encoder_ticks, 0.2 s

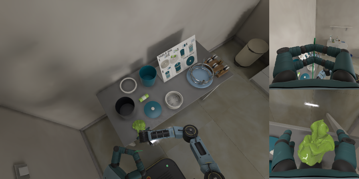R joints 66 23 -85 89 59 -87 -33, 488 -69 59, 12 -9 -99, -16 98 -11, 112, tips 19 -67 131, 19 67 131, -19 66 131, -19 -66 131. L joints 130 35 -61 81 124 -50 94, 390 -3 824, 34 -94 0, -94 -34 0, 0, tips 19 5 108, 19 -5 108, -19 -5 108, -19 5 108. Torso joints 668. Base. Camera 367 -28 1313, 38 -14 -91, -52 -85 -9
2800,2308,1085,3062,2724,1056,1676,112,19,-67,131,19,67,131,-19,66,131,-19,-66,131,3529,2449,1352,2975,3462,1481,3116,0,19,5,108,19,-5,108,-19,-5,108,-19,5,108,668,0,0,2048

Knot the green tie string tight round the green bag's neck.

2836,2307,1096,3087,2757,1019,1690,112,19,-66,131,19,66,131,-19,66,131,-19,-66,131,3529,2448,1352,2974,3462,1480,3116,0,19,-6,99,19,10,93,-19,11,93,-19,-10,93,668,0,0,2048
